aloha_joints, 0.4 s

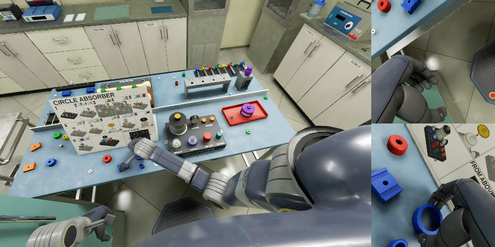R joints -45 19 1 69 -10 -52 17, 446 121 22, 0 0 -100, 87 50 0, 49, tips 15 15 124, 24 78 125, 6 78 125, -10 40 63, -21 39 57. L joints -26 -51 26 133 19 -76 7, 157 253 93, -47 0 -88, -88 0 47, 40, tips 15 -19 124, 21 -74 125, 4 -74 126, -12 -75 122, -27 -77 109. Torso joints 739. Base. Head -18 56. Camera 99 -21 738, 53 -17 -83, -31 -95 0
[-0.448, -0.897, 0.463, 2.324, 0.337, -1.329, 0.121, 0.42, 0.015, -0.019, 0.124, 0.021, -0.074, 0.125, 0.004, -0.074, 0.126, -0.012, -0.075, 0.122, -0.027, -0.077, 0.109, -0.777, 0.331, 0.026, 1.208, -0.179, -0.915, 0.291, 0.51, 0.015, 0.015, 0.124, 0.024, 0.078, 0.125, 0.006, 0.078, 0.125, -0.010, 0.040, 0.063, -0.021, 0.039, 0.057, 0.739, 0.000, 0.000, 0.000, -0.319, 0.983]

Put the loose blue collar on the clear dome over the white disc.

[-0.448, -0.897, 0.462, 2.324, 0.337, -1.328, 0.121, 0.42, 0.015, -0.019, 0.125, 0.021, -0.074, 0.126, 0.004, -0.074, 0.126, -0.012, -0.075, 0.122, -0.027, -0.077, 0.109, -0.764, 0.324, 0.024, 1.293, -0.149, -0.988, 0.240, 0.35, 0.016, 0.027, 0.123, 0.023, 0.070, 0.124, 0.006, 0.070, 0.123, -0.010, 0.040, 0.059, -0.021, 0.040, 0.054, 0.739, 0.000, 0.000, 0.000, -0.319, 0.982]
